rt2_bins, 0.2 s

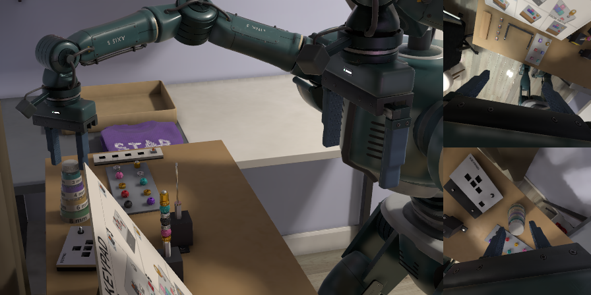R 606 -258 123, 0 0 -100, 72 -69 0, 50. L 351 301 329, 0 0 -100, 0 -100 0, 110. Base. Camera 763 872 654, -35 -84 -42, -92 39 0

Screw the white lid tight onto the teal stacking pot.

0 126 128 139 128 128 128 71 128 128 128 128 128 128 0 128 128 128
